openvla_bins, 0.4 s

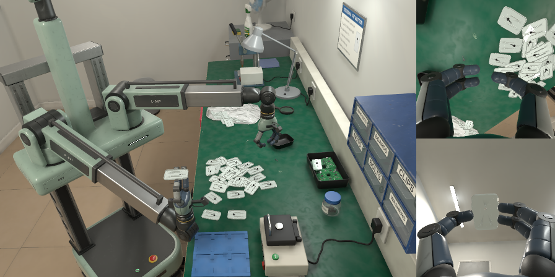R -92 109 1022, -9 -84 -54, 4 -54 84, 38, tips 0 -28 130, 12 27 131, -12 27 131. L 260 30 1492, 8 84 54, -86 33 -38, 18, tips 0 18 129, 12 -17 130, -12 -17 130. Camera 1738, -9 -84 -54

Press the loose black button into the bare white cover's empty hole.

128 128 128 128 128 128 47 128 128 128 128 128 128 128 128 128 158 142 177 126 95 107 36 128 128 128 128 128 128 128 128 128
